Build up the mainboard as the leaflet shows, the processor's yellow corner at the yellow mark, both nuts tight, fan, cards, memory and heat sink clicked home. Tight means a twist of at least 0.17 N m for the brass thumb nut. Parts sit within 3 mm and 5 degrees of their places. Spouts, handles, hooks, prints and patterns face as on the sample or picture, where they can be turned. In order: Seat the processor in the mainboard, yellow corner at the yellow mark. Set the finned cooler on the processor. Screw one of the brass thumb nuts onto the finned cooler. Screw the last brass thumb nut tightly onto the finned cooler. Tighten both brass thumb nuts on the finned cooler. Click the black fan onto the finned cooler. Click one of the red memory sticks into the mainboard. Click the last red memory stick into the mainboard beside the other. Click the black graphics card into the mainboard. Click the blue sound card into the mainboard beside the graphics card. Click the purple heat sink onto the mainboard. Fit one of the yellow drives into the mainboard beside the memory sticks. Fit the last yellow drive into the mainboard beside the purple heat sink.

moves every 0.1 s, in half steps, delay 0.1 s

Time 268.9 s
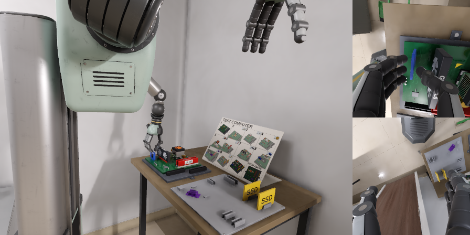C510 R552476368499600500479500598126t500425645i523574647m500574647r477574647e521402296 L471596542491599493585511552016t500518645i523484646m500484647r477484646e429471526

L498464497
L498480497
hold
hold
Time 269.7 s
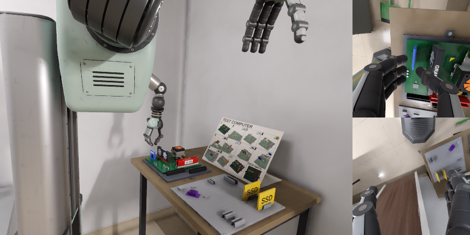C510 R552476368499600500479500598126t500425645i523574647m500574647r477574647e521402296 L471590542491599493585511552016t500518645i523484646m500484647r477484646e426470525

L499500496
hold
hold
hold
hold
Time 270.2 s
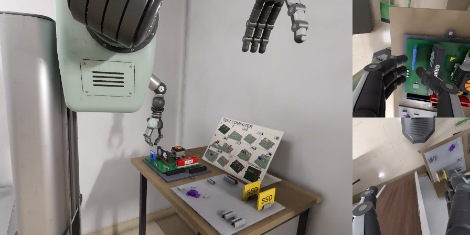C510 R552476368499600500479500598126t500425645i523574647m500574647r477574647e521402296 L471590542491599493585511552016t500518645i523484646m500484647r477484646e426470525

Lt500506502i500491503m500494502r500491503
Lt500523506i500472506m500477505r500472506
Lt500543504i500434495m500457503r500435495
Lt500550499i500428484m500451498r500429484
Li500444479m500462495r500444479
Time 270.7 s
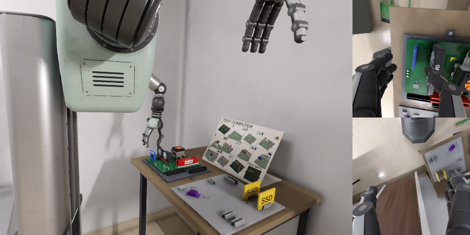C510 R552476368499600500479500598126t500425645i523574647m500574647r477574647e521402296 L471590542491599493585511552087t500551651i523429647m500447652r477429647e426470525

Lt500525494i500471484
Lt500512496i500486490r500486490
hold
Lt500502499m500500499
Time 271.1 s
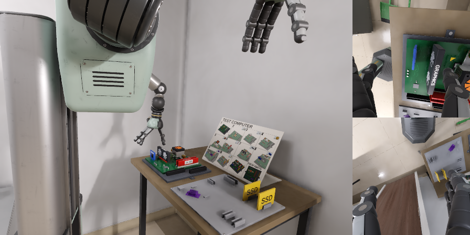C510 R552476368499600500479500598126t500425645i523574647m500574647r477574647e521402296 L471590542491599493584511552126t500574646i523398630m500426647r477398630e426470525

L499488498t500497499m500504500
L499476496t500493499m500508500
L510474477500496500500t500491499m500510500
L524480456500490500500t500490499m500511499
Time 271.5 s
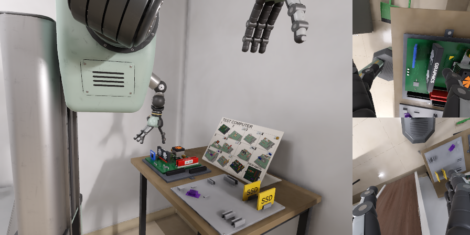C510 R552476368499600500479500598126t500425645i523574647m500574647r477574647e521402296 L472587541491599493584512553116t500568645i523398629m500434647r477397629e424469525

L535490440500488500500t500491500m500510500
L540498434500486500500t500493500m500510500
L541506432500486500500t500494500m500511500
L540510431499486498500t500494500m500511500
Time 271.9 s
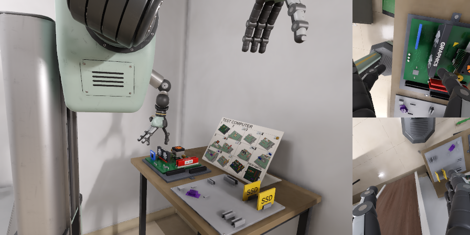C510 R552476367499600500479500598126t500425645i523574647m500574647r477574647e521402296 L480586527492599492578511561094t500559645i523398629m500447647r477397629e428470526

L538512432499486498500t500493500m500511500
L538512432500486500500t500492500m500511500
L539512429500486500500t500492500m500512500
L538512432500486500500t500491500m500512500
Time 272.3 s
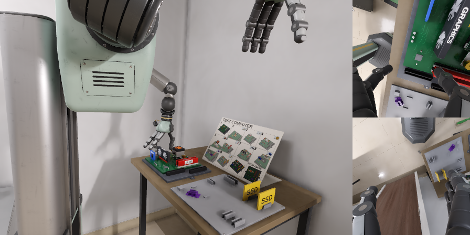C510 R552476368499600500479500598126t500425645i523574647m500574647r477574647e521402296 L489589513493599491571511570074t500551645i523398629m500460647r477397629e436473528

L540514431500486500500t500491500m500511500
L540514434500488500500t500491500m500505500
L538514432502488499500t500491500m500505500
L537512431503486498500t500491500
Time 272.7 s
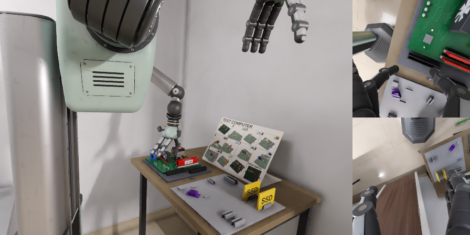C510 R552476368499600500479500598126t500425645i523574647m500574647r477574647e521402296 L498593498494599491564511576055t500542646i523398629m500469647r477397629e448479530

L538512432503486498500t500490500e564522501
L538512432503486498500t500498499m500504499e572520498
L540512434505486496500t500484496i500502501m500524492r500502502
L538514432505486496500t500497500i500500499m500499500r500500499
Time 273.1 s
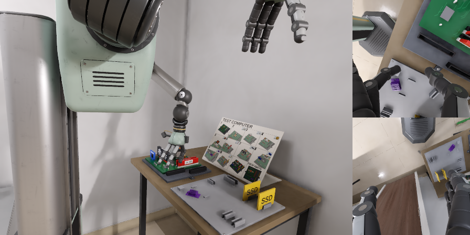C510 R552476368499600500479500598126t500425645i523574647m500574647r477574647e521402296 L507596484497600494555507583039t500534645i523398630m500477645r477398629e463484529

L539514429505486496500t500497500
L540514431505486496500t500501501i500498498r500499499
L537516433504488499500i500498498m500494501r500496496
L537520433504488499500r500496496e586532464
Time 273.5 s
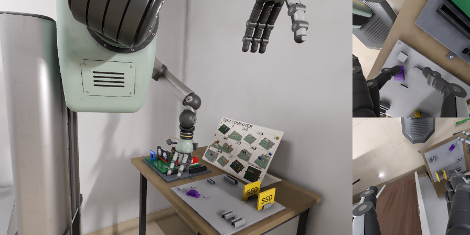C510 R552476368499600500479500598126t500425645i523574647m500574647r477574647e521402296 L516600469499600497546503589041t500530645i523402633m500472647r477400631e481491524

L537524436504486499500e582532459
L535526440506488498500i500498498e576536454
L522526457503492498500e550526466
L510524477e524518479
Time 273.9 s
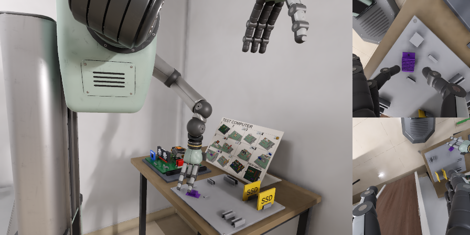C510 R552476367499600500479500598126t500425645i523574647m500574647r477574647e520402296 L524606458500600500539500592041t500530645i523404635m500471647r477400632e496498516

L502516493500498500500i500496497
hold
L497500500
Li500496496
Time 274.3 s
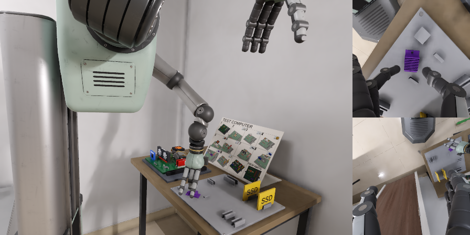C510 R552476367499600500479500598126t500425645i523574647m500574647r477574647e521402296 L524608457500600500538500593041t500530645i523401633m500471647r477400632e497499515

Li500496496
hold
L498498501
L500498503
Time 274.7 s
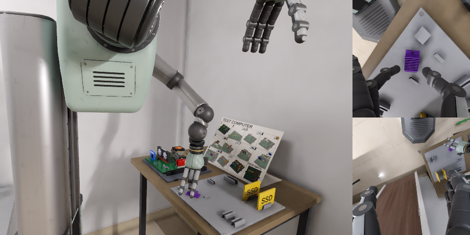C510 R552476367499600500479500598126t500425645i523574647m500574647r477574647e521402296 L524608457500600500538500593041t500530645i523401633m500471647r477400632e497499515

hold
hold
hold
L498506497
L498512497
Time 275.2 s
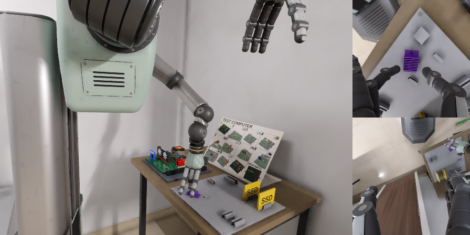C510 R552476367499600500479500598126t500425645i523574647m500574647r477574647e521402296 L525608457500600500538500593041t500530645i523401633m500471647r477400632e497500515

L496520498
L496524498502500499500
L499522498
L500514497t500499500m500502500r500497497
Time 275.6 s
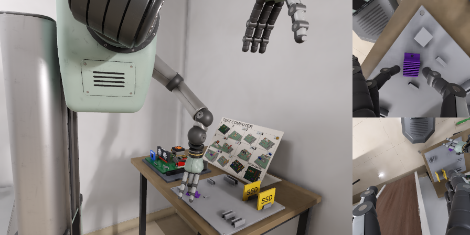C510 R552476367499600500479500598126t500425645i523574647m500574647r477574647e521402296 L524613457500600501538499593041t500530645i523401633m500471647r477400632e497502513

L499508498t500495500m500505500
L497502500500502500500t500492500m500508500
Lt500489500m500510500
Lt500489497i500497498m500517495r500498498
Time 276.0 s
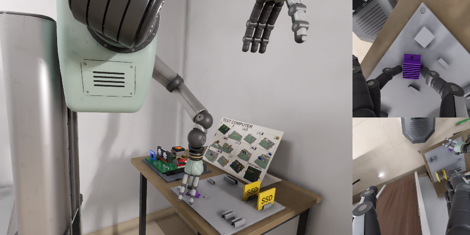C510 R552476367499600500479500598126t500425645i523574647m500574647r477574647e521402296 L524615457500600501539499592029t500524645i523401633m500477647r477401632e497503513

Lt500475489i500500499m500538480r500500499
Lt500462477i500503502m500554458r500503502
L499496498t500459474i500506505m500556453r500504503
L499488498t500459474i500506505m500557452r500504503
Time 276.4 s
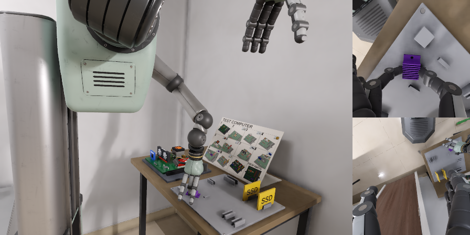C510 R552476367499600500479500598126t500425645i523574647m500574647r477574647e521402296 L524614457500600501539499592024t500521644i523403634m500479646r477407637e497503513

L497478502i500507505r500502502
L488470520500506500500i500507505r500501501
L475466540500512500500t500461475i500507504
L465470563500518500500i500506504r500501501
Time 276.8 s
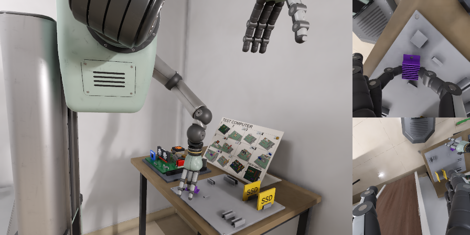C510 R552476367499600500479500598126t500425645i523574647m500574647r477574647e521402296 L522609461500600501543499590024t500521643i523411640m500479646r477410639e492499517

L456476577500522500500
L454482584500524500500i500504502
L454486584500526500500i500502501
L452488585500526500500
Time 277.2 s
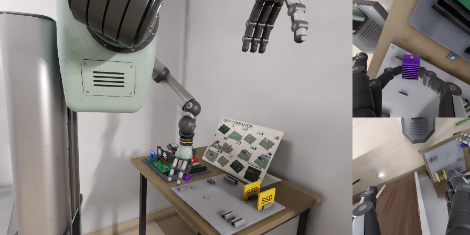C510 R552476368499600500479500598126t500425645i523574647m500574647r477574647e521402296 L512605479500600501558499581024t500520643i523417643m500479646r477411640e474490526

L453490582500524500500t500461476i500502501
L452490585500526500500
L452490585500526500500
L453494582502524499500
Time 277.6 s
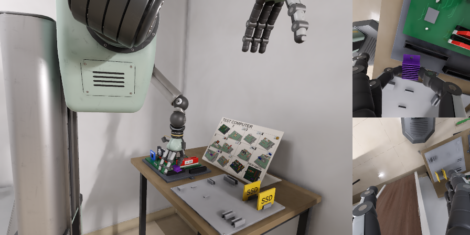C510 R552476368499600500479500598126t500425645i523574647m500574647r477574647e521402296 L502603498500600500573500569024t500520643i523418644m500479646r477411640e454482530

L454498581502524499500
L458504573500524500500
L465512563500520500500
L478518537502512499500
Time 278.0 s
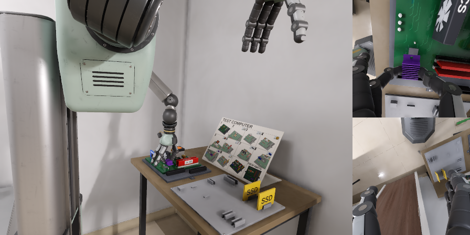C510 R551476368499600500479500598126t500425645i523574647m500574647r477574647e521402296 L493604514501600500583500555024t500520643i523418644m500479646r477411640e443478529

L490520513
L497512500
L500502497
hold
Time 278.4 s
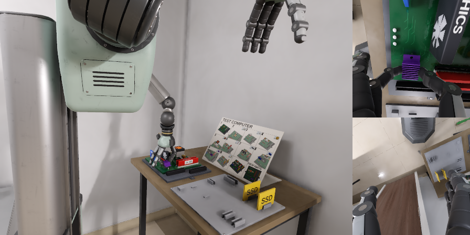C510 R552476368499600500479500598126t500425645i523574647m500574647r477574647e521402296 L492607516501600501584499554024t500520643i523418644m500479646r477411640e444478529

hold
hold
hold
L499498496
hold
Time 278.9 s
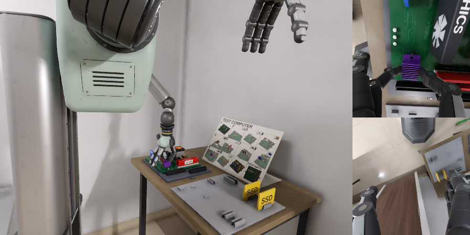C510 R552476368499600500479500598126t500425645i523574647m500574647r477574647e521402296 L492607516501600501584499554024t500520643i523418644m500479646r477411640e444479529

hold
hold
L499498498500500503500
L499498498498500504500
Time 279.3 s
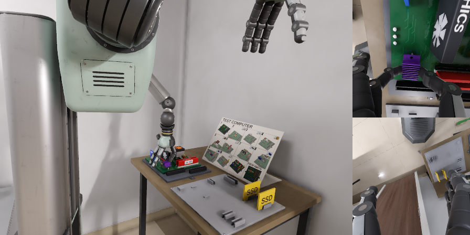C510 R552476368499600500479500598126t500425645i523574647m500574647r477574647e521402296 L492607516500600500584500554024t500520643i523418644m500479646r477411640e444479529

L502498499497502502500
L502500499498502504500
L500500500498500504500
hold
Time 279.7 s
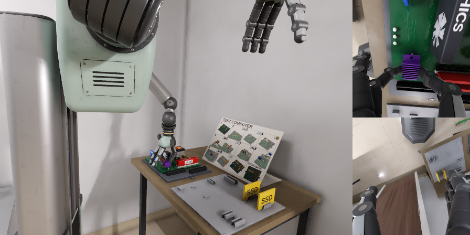C510 R552476368499600500479500598126t500425645i523574647m500574647r477574647e521402296 L492608516497600498585503553024t500520643i523418644m500479646r477411640e446480530

L499502498498500501500
L499504498i500501500m500558451
L499506498
L498506497
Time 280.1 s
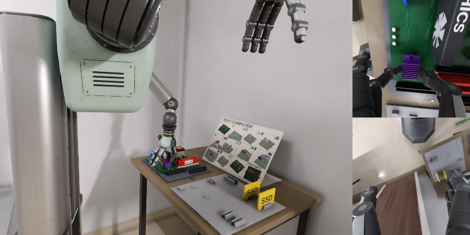C510 R552476368499600500479500598126t500425645i523574647m500574647r477574647e521402296 L492609517497600498585504553024t500520643i523419644m500479646r477411640e447480530

L498506497i500503501
L498508497
L496508498
L496508498
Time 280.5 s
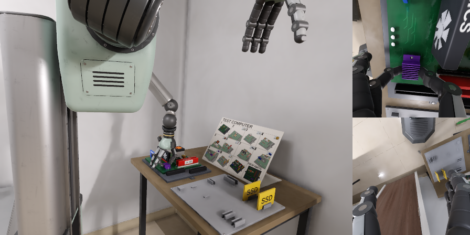C510 R552476368499600500479500598126t500425645i523574647m500574647r477574647e521402296 L492611516497600498585504553024t500520643i523422645m500479646r477411640e448481530

L494512499
L494514499
L494514499t500461475m500557453
hold
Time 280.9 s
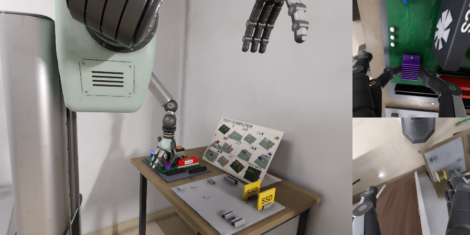C510 R552476367499600500479500598126t500425645i523574647m500574647r477574647e521402296 L492611516497600498585504553024t500520643i523422645m500478646r477411640e448481530

hold
L494516499
L492520499
L492522499
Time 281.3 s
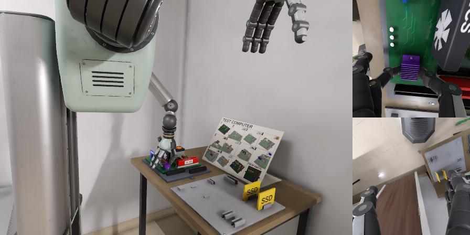C510 R552476367499600500479500598126t500425645i523574647m500574647r477574647e521402296 L493611517497600498585504553024t500519642i523422645m500478646r477411640e449481530

L490522497
L490522497
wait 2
L492514499
L493506498
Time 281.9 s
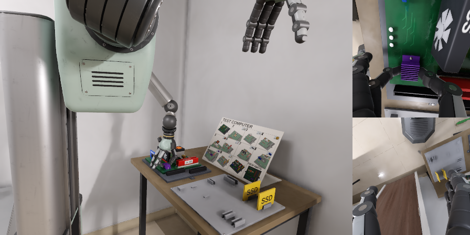C510 R552476367499600500479500598126t500425645i523574647m500574647r477574647e521402296 L493611517497600498585504553024t500519642i523422645m500478645r477411640e449481530

L495500496
L496494495
L498492497
hold
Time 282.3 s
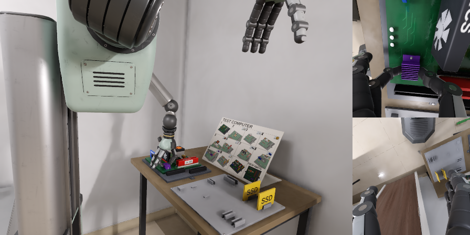C510 R552476368499600500479500598126t500425645i523574647m500574647r477574647e521402296 L492611517496600497585504553024t500520642i523422645m500478645r477411640e448481530

hold
hold
L498498497
hold
L498496497
